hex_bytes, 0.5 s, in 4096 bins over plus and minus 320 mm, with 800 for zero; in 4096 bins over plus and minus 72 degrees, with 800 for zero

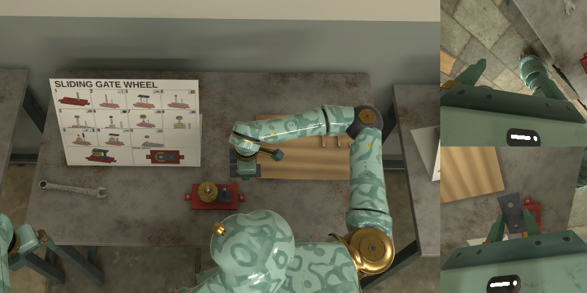R 70 1261 552, 3 100 0, 1 0 -100, 39. L -441 1080 252, 0 100 0, 84 0 54, 110. Base. Camera 2222, 0 90 44, 100 0 0

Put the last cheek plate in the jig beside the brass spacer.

6238E282A7FE7E1830FFF800800800800800800000800800800
